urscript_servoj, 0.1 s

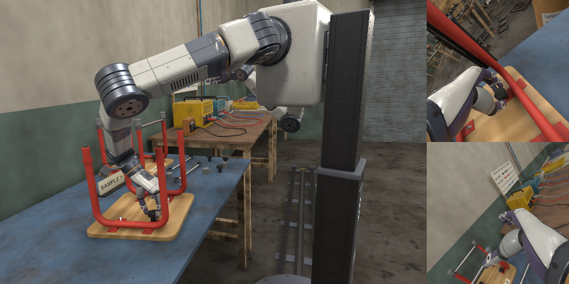R joints 14 23 -10 135 -9 -69 106, 569 -232 1191, 85 46 -25, 49 -86 11, 96, tips 15 -12 123, 21 106 124, 4 106 125, -13 107 122, -28 104 102. L joints 63 51 -105 78 107 -79 -142, 383 340 778, -1 0 -100, 96 29 -1, 27, tips 15 -25 124, 24 -68 126, 6 -67 125, -9 -40 60, -21 -40 54. Torso joints 781. Base. Camera -232 844 1201, 56 -79 -25, -82 -57 -4
servoj([0.2411, 0.4051, -0.1703, 2.3641, -0.1653, -1.2060, 1.8541]) # right
rq_move(0) # right
set_thumb([0.015, -0.012, 0.123]) # right
set_index([0.021, 0.106, 0.124]) # right
set_middle([0.004, 0.106, 0.125]) # right
set_ring([-0.013, 0.107, 0.122]) # right
set_little([-0.028, 0.104, 0.102]) # right
servoj([1.1045, 0.8943, -1.8405, 1.3674, 1.8659, -1.3782, -2.4767]) # left
rq_move(183) # left
set_thumb([0.015, -0.025, 0.124]) # left
set_index([0.024, -0.068, 0.126]) # left
set_middle([0.006, -0.067, 0.125]) # left
set_ring([-0.009, -0.040, 0.060]) # left
set_little([-0.021, -0.040, 0.054]) # left
set_torso([0.781])
set_base([0.000, 0.000, 0.0000])

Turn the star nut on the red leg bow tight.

servoj([0.2416, 0.4044, -0.1718, 2.3657, -0.1668, -1.2079, 1.8538]) # right
servoj([1.1064, 0.9140, -1.8488, 1.3709, 1.9057, -1.3336, -2.4250]) # left
rq_move(158) # left
set_thumb([0.015, -0.019, 0.124]) # left
set_index([0.024, -0.074, 0.126]) # left
set_middle([0.006, -0.074, 0.125]) # left
set_ring([-0.009, -0.040, 0.062]) # left
set_little([-0.021, -0.040, 0.056]) # left
set_base([0.000, 0.000, 0.0002])
